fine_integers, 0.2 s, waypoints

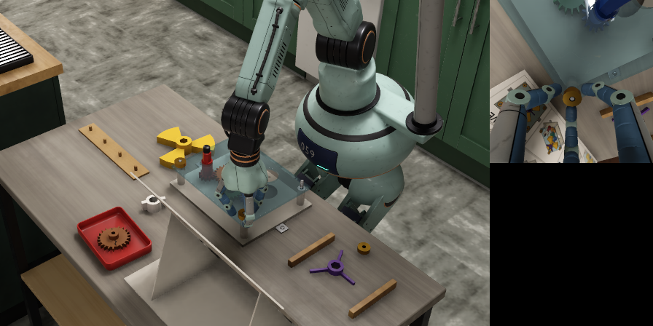R 426 170 68, -1 0 -100, -53 85 0, 34, tips 0 -24 146, 21 13 146, -22 13 146. Base. Camera 1171 1030 1115, -51 -59 -63, -77 64 2
42594,17044,6801,8704,-30099,31,3388,0,-2448,14621,2149,1270,14635,-2199,1267,14632,0,0,0

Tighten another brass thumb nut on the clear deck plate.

42579,17047,6792,15975,-26980,-127,3406,0,-2460,14564,2105,1282,14581,-2234,1216,14625,-9,-9,0
